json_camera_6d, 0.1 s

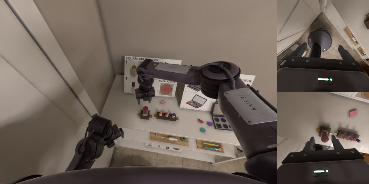R 39 63 768, 0 60 80, 99 -13 10, 59. L -135 252 587, 0 61 80, 85 -42 32, 110. Base. Camera 1634, 0 -60 -80
{"right": {"position": [0.039, 0.063, 0.768], "rotation": [-0.164, -0.785, 0.597, 0.986, -0.132, 0.097], "gripper": 0.059}, "left": {"position": [-0.135, 0.252, 0.587], "rotation": [-0.527, -0.675, 0.516, 0.850, -0.421, 0.317], "gripper": 0.110}, "base": [0.000, 0.000, 0.000]}

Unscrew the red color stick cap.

{"right": {"position": [0.039, 0.065, 0.770], "rotation": [-0.166, -0.788, 0.593, 0.986, -0.134, 0.099], "gripper": 0.056}, "left": {"position": [-0.133, 0.252, 0.587], "rotation": [-0.537, -0.669, 0.513, 0.843, -0.429, 0.323], "gripper": 0.110}, "base": [0.000, 0.000, 0.000]}
